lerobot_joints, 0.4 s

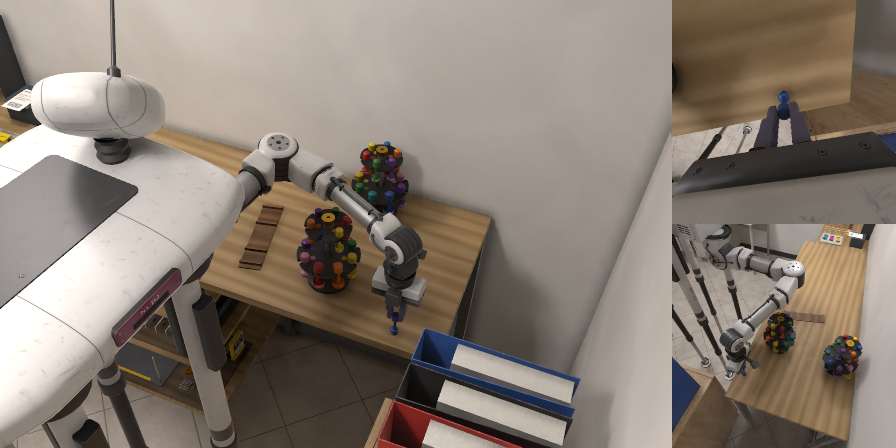R joints -4 93 98 112 -90 -82 -113, 527 -362 68, 1 0 -100, 9 -100 0, 17. Torso joints 687. Base. Camera -402 -706 1256, 65 35 -68, 48 -88 0
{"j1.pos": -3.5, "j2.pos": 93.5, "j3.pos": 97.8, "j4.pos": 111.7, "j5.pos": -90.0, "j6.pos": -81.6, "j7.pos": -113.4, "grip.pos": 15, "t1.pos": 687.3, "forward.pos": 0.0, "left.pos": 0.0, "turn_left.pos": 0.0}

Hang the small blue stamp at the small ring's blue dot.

{"j1.pos": -8.8, "j2.pos": 96.7, "j3.pos": 93.4, "j4.pos": 117.0, "j5.pos": -94.1, "j6.pos": -84.1, "j7.pos": -113.1, "grip.pos": 7, "t1.pos": 687.3, "forward.pos": -0.1, "left.pos": 0.2, "turn_left.pos": 0.0}
